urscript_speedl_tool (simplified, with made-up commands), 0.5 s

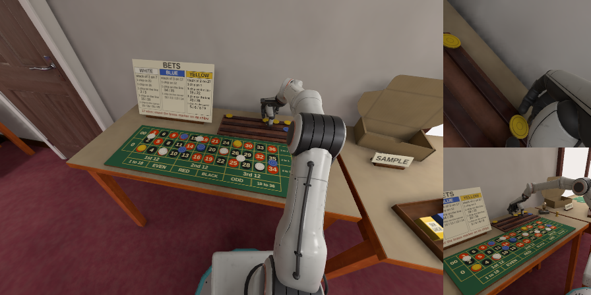R 266 551 813, 0 100 1, -11 -1 99, 29, tips 23 32 155, 23 101 157, 9 62 105, -14 57 94, -30 56 84. Base. Camera 565, 0 69 73, 100 0 0

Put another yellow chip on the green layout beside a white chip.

speedl(in_tool([0.000, 0.000, 0.000, 0.00, 0.00, 0.00]), a=5)
rq_move(218)
set_thumb([0.002, 0.012, -0.002])
set_index([0.003, -0.012, -0.003])
set_middle([0.000, 0.000, -0.002])
set_ring([0.000, 0.000, 0.000])
set_little([0.000, 0.000, 0.000])
set_base([0.000, 0.000, 0.000])
